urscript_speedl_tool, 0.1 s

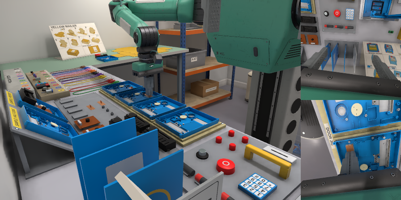R -18 283 800, 0 100 0, -82 0 -57, 0. L 107 14 246, 0 100 0, 47 0 -88, 110. Camera 307, -2 37 93, 100 5 0

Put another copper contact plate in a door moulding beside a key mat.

speedl(in_tool([-0.003, -0.006, 0.016, 0.00, 0.00, 0.00]), a=5) # right
rq_move(255) # right
speedl(in_tool([0.000, 0.000, 0.000, 0.00, 0.00, 0.00]), a=5) # left
rq_move(0) # left
